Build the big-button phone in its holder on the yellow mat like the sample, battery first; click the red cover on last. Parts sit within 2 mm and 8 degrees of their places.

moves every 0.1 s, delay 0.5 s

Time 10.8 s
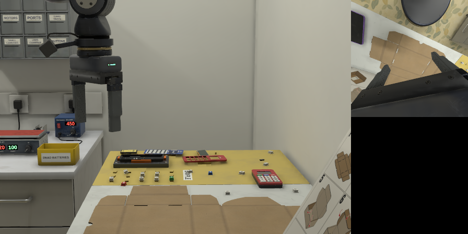C510 R460542482499600500435499576110e385445491

hold
B502502497
B508507489
B516514477
B523521466
B531527455
B537532447
B542536440
R500500501 B546539434
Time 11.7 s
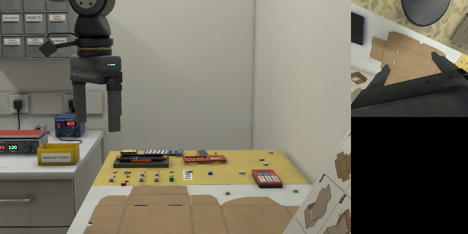C510 R460542482499600500437499578110e385445493

B550542429
B552543426
B552543426
B551541429
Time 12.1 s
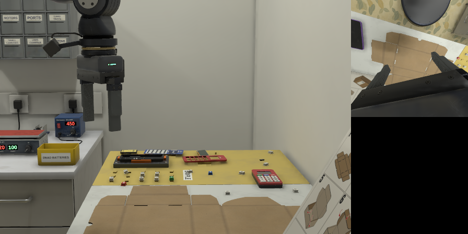C510 R462542485499600501449499586110e389445504

B548540432
B545538436
B539534443
B534529451
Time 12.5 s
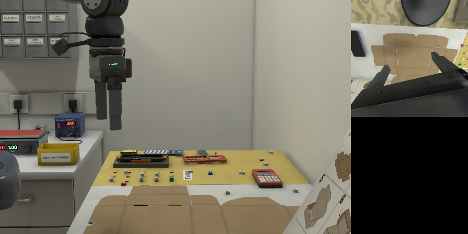C510 R465542488499600501469499595110e398445523

B527523461
B520517471
B512511482
hold
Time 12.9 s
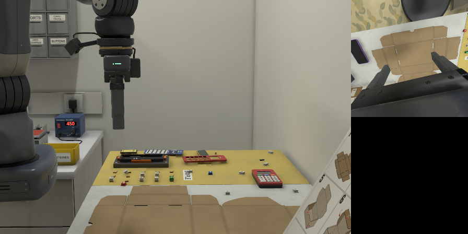C510 R469542491499600501489499599110e411445538

hold
hold
hold
hold
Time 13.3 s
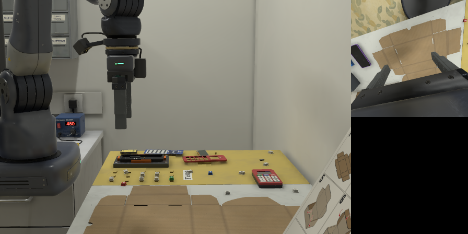C510 R472542491499600501499499600110e420445546

R500505518500497500461
R501510536500492500500
R502513550500487500500
R502516559500484500500
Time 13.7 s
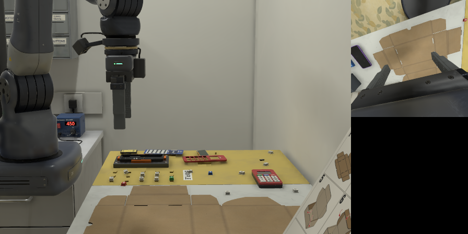C510 R471542491499600501500499600110e420445547

R502517562500483499500
R501517563500482499500
R501516562501482500500
R500517562501482500500
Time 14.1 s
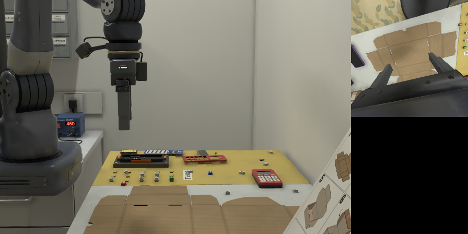C510 R472545501499600501492499600093e419444550

R499517562501482500500
R499517562501482500500
R498517564501481500500
R497517563501481499500
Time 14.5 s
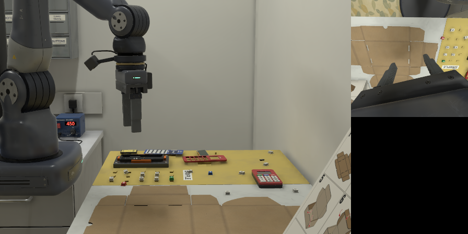C510 R473552528500600500466500594071e414442560

R496517562501482499500
R495517562501482500500
R493517563501482500500
R492516562501482500500
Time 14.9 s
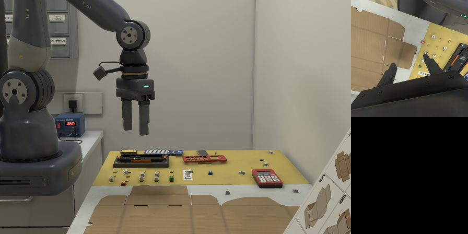C510 R472560555499600500442500581071e412442564

R492517563501482500500
R491517562501482500500
R490517562501482500500
R489517563501482500500
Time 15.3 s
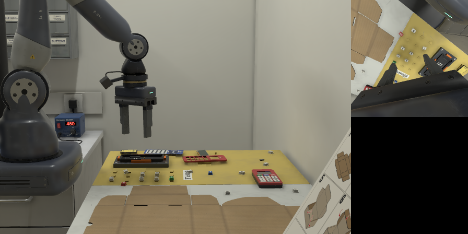C510 R470567582500600499422501563071e417442569

R489517563501482501500
R489517562501481501500
R489518555501482500500
R490520548501484500500
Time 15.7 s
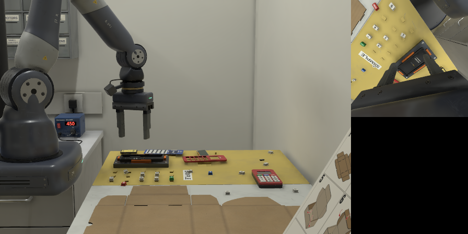C510 R466575609501600499408501539071e425445580

R494519532501490500500
R498516515501496500500
R500509505
R500503502
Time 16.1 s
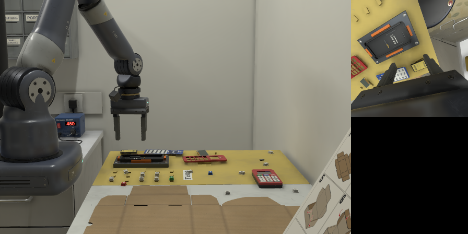C510 R461582635500600499401500513071e431451597

hold
hold
hold
hold
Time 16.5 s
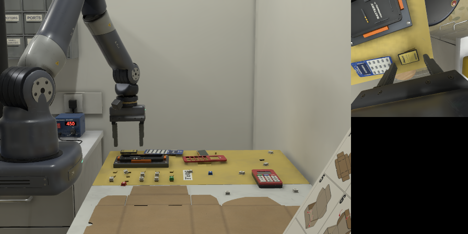C510 R459590647500600499400500500071e433458610

R500499498
hold
hold
R500499499
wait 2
R500501498500500500489
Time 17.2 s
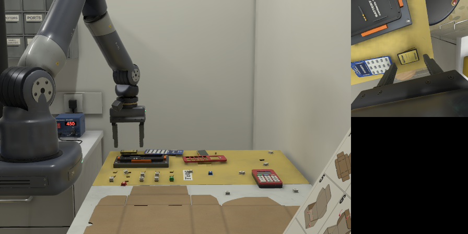C510 R459590647500600500400500500071e434459610

R500503496
R500504495
R500505496
R500504497
R500503498
R499503499
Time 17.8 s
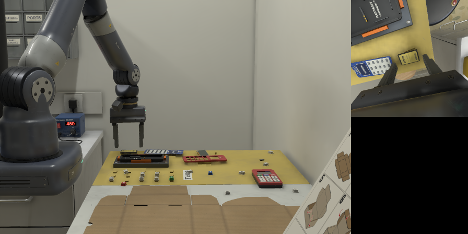C510 R459591647500600500400500500064e434459610

R499503499
hold
R500500499
R500499499500501501488
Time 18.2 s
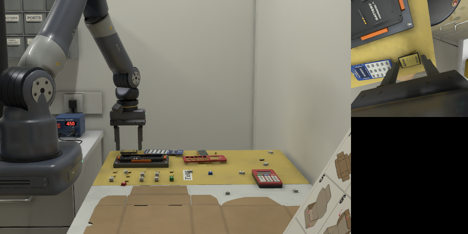C510 R459593646500600500400500500060e435460611

hold
R500500499500500500500
hold
hold
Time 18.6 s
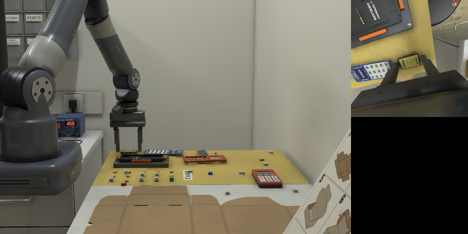C510 R459594646500600500400500500060e435460612

R500500499500500500495
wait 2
R501487495
R502475487
R506476469
R511484452
R513494446500499499500
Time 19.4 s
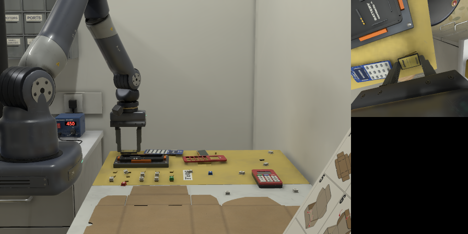C510 R459594645500600499400500501052e435460612

R512501451
R508506464
R505509476
R502508488
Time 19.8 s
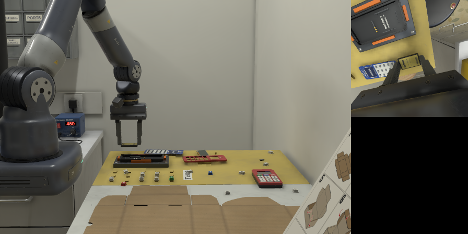C510 R460586639500600500400500501052e433455604

R501504496
R500501499
hold
hold
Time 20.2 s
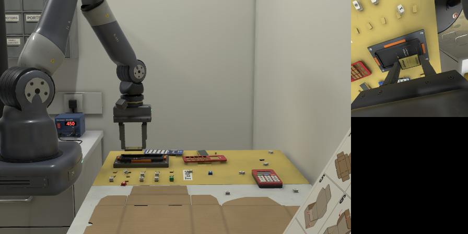C510 R465586619500600500400500500052e435451593

hold
R499503500
R499505500
R499505500500501501500
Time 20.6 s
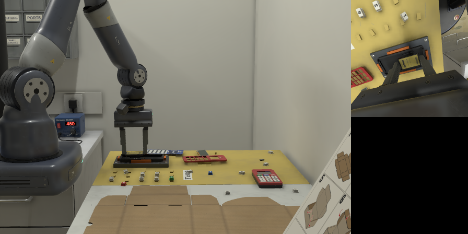C510 R466588616500600500400500500052e437452593

R500504500
R500503499500500500500
R500503499
R499504499
R499505499
R499507499
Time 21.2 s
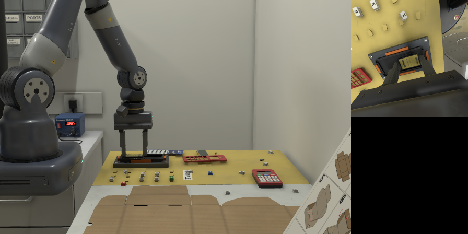C510 R465590616500600499400500501052e439453595

R500508499
R500508499
hold
R500505499
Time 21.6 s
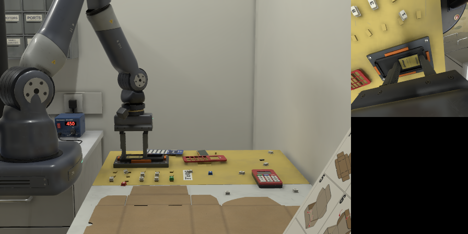C510 R466591616500600499400500501052e440454595

R499502499
R499500499
R499499499500500500510
R500499499500500500503
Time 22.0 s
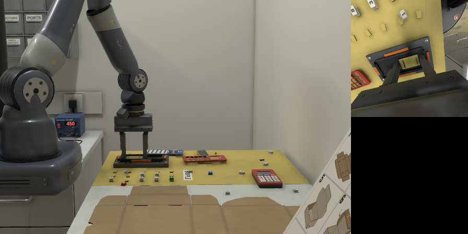C510 R466592616500600499400500500052e440455596

R500499499
R498497499
R499495499
R500494499
R500494499
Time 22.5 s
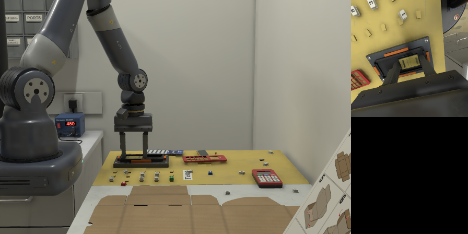C510 R465591616499600499400499500056e440454595

R500496500
hold
hold
hold
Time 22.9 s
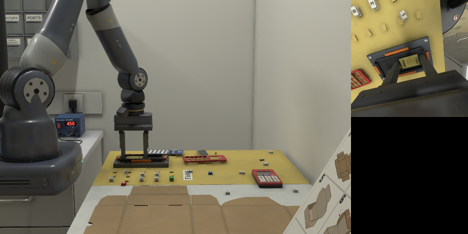C510 R465590616499600499400499500055e439454595

R506493508500509500518
R513488518500519500500
R518490524500532499500
R519496525501542500500
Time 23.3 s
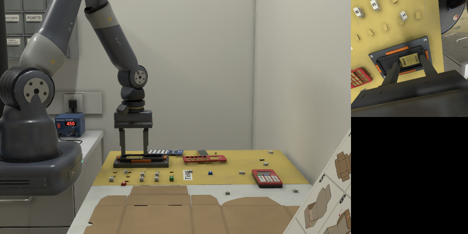C510 R466589616499600499400499500055e438453594

R519498526501546500500
R520499527500547500500
R519500527500547500500
R519501526501548499500
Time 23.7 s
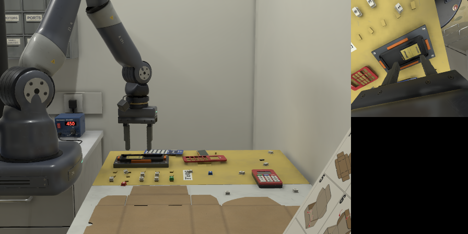C510 R469586622500600499402500521055e438453594

R518503524501547499500
R516506522501545500500
R512511516501532500500
R507514510501518499500
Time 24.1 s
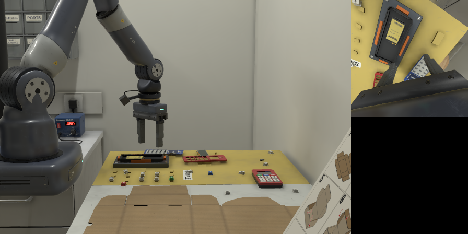C510 R478585634499600499438501578073e441457600

R503509504500507499500
R501503501500502500500
hold
hold
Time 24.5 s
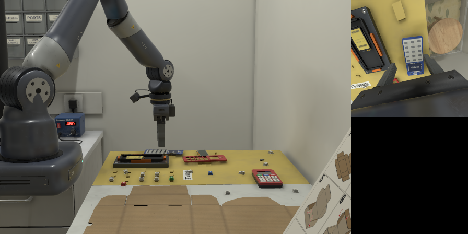C510 R486588644500600499500501600073e446462606

hold
hold
R499505499501500500489
R499510499501500501500
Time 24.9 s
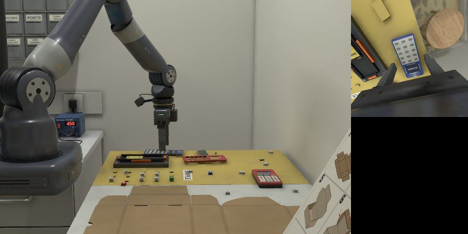C510 R487591646500600499511501599073e448466609

R499509499
R499505500
hold
hold
R500499499500500500489
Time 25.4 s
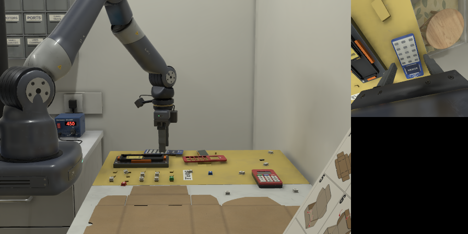C510 R487593646500600500510500599067e449466609

hold
hold
hold
hold
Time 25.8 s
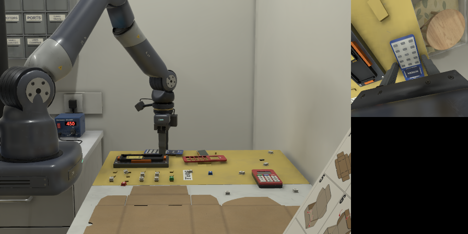C510 R487595646499600500510500599062e450468610

R499499499500500500496
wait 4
R497486494
R493473485500499500500
R483476468500497500500
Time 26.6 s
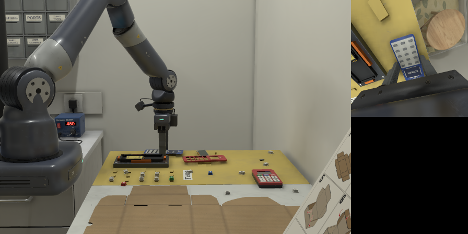C510 R487595646499600500510500599054e450468610

R475486454500495500500
R472494448500494500500
R474500451499495500500
R480505462499496500500
R486507474
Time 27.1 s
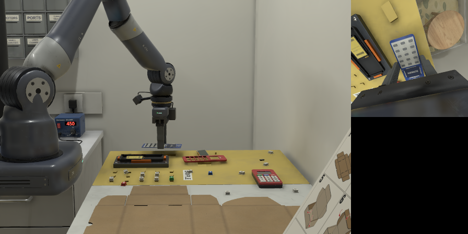C510 R485588642499600500509500600054e447464607

R493506487
R498504496
hold
hold
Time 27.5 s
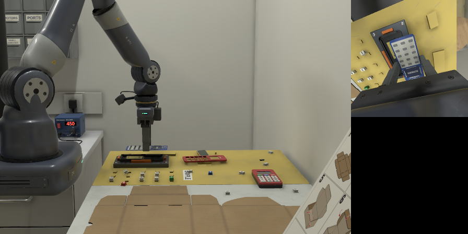C510 R473586621499600500501500600054e440455595

hold
R500502500
R500504500
R500504499
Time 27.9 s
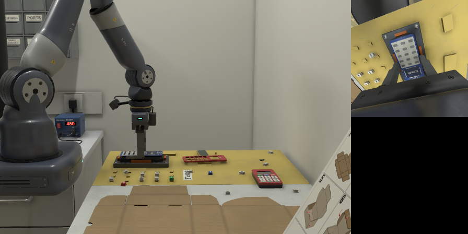C510 R471589616499600500500500600054e441454593

R500502499
hold
hold
hold
R500500499501500500510
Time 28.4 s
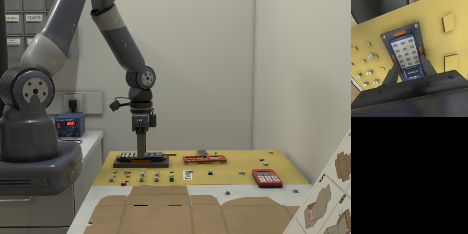C510 R471590617499600500500500600054e441455594

R500500499501500500505
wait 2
R499499499
R499496499
R499495499500500500467
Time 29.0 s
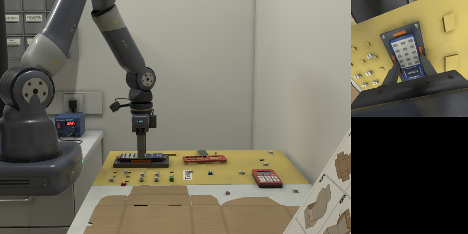C510 R471590617499600500500500600057e442455594

R498497500
hold
R499500499
hold
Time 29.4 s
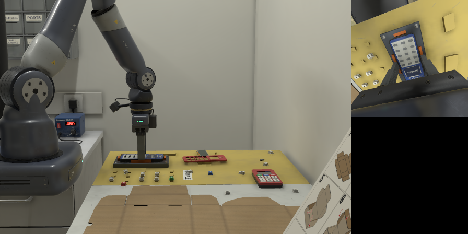C510 R471590616499600500500500600059e442455594

R499501499
R499504499
R500506499
R500510499
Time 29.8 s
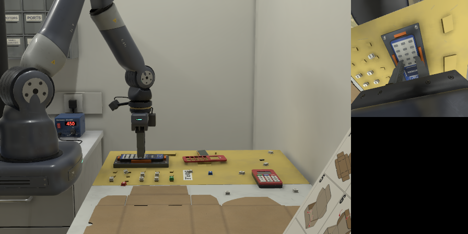C510 R471589617499600500500500600028e441454594

R500513499
R500515499
R500515499
R500512499
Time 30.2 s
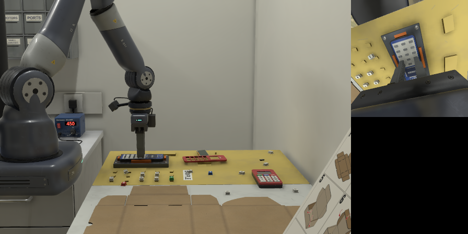C510 R470590616499600500500500600026e441454594

R500507499
R500502499
R500499499500500500500
R500496499
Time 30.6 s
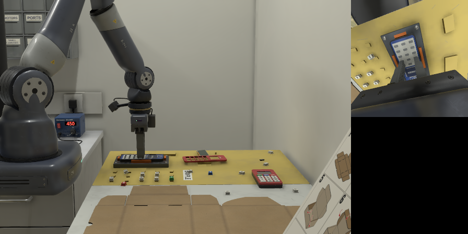C510 R470590616499600500500500600026e442455594

R500494499
R500494499
hold
hold
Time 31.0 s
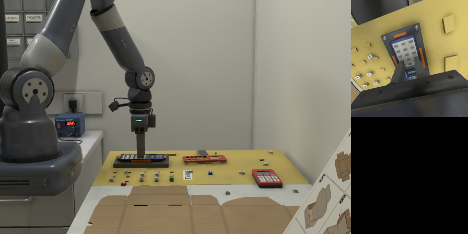C510 R470590616499600500500500600026e441455594

hold
hold
R499500499
hold
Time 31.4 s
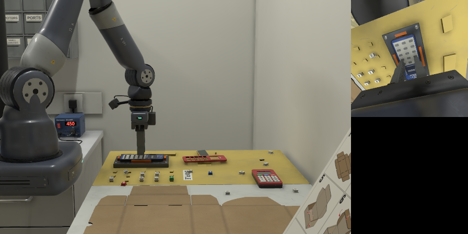C510 R471588616499600500500500600026e440454593

R499500500
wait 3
R513495506501507500522
R529490514503517500500
R545492521506531502500
R554496526509542503500
R559499529509548505500
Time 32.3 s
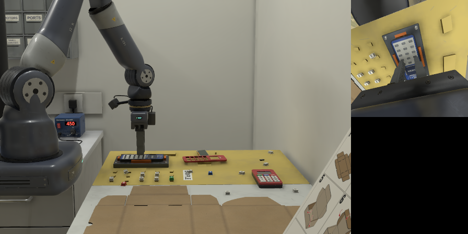C510 R470588617499600500500500600026e440454593

R558499529509549506500
R555500528509547507500
R550502526509544508500
R535507517506530506500
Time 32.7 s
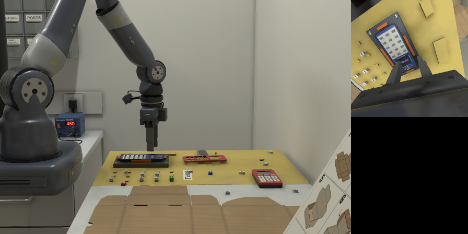C510 R482585622499600504526496597046e444456593

R520510509503514503500
R509506504502505501500
hold
R499499499500500499500
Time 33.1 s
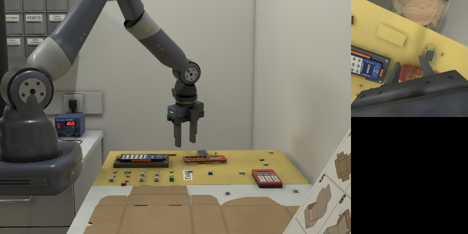C510 R507586635498598519584492554048e457465596

hold
hold
hold
hold
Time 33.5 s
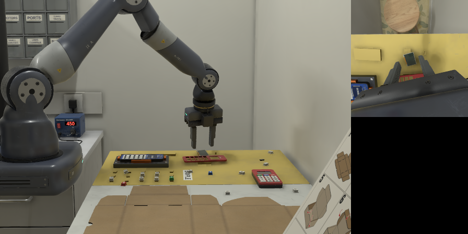C510 R518589641497597525596496527048e465473597

hold
R498498499
hold
R499499499
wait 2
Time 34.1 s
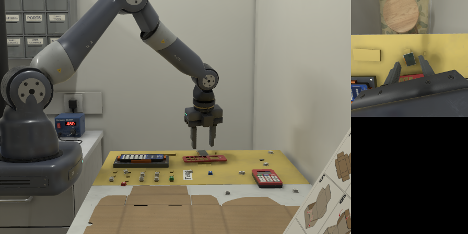C510 R518589641498597525596495527048e465473598

R500509500500500501489
R499518500
R499516500
R499507499501500500500
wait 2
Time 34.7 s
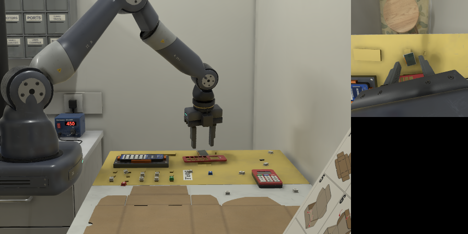C510 R518589641498597525596495527048e464473597

hold
R499499500500500500489
hold
hold
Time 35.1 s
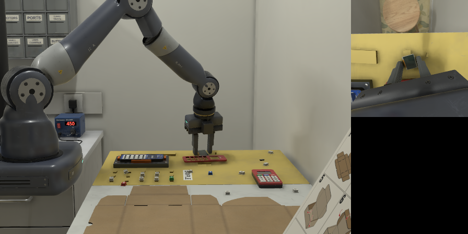C510 R518595641497597525596496527037e467476599

hold
hold
R500499499500500500496
hold
hold
